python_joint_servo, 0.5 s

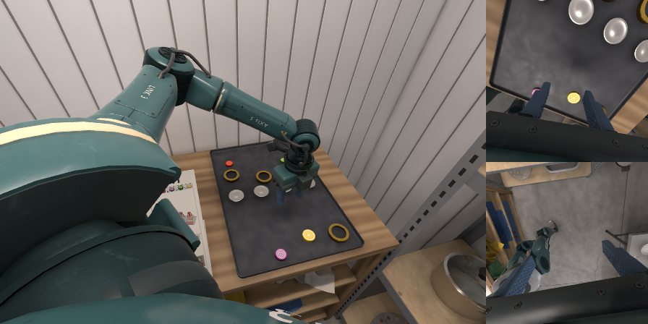R joints 77 140 -43 135 -54 108 -155, 113 -427 437, 0 0 -100, -34 -94 0, 110. L joints 91 55 -116 99 -94 65 123, 449 296 132, 0 2 -100, 98 -22 -1, 54. Torso joints 500. Base. Head 50 42. Camera 83 64 635, 48 57 -67, 77 -64 0
right.servo_j([1.340, 2.441, -0.743, 2.363, -0.939, 1.887, -2.699])
right.gripper.move(0.110)
left.servo_j([1.586, 0.952, -2.028, 1.728, -1.645, 1.143, 2.145])
left.gripper.move(0.054)
torso.move(0.500)
base.move(0.000, 0.000, 0.000)
head.move(0.872, 0.731)

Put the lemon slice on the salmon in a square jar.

right.servo_j([1.340, 2.441, -0.740, 2.361, -0.936, 1.889, -2.699])
left.servo_j([1.448, 0.675, -2.049, 1.546, -1.678, 1.025, 2.258])
torso.move(0.499)
head.move(0.870, 0.731)
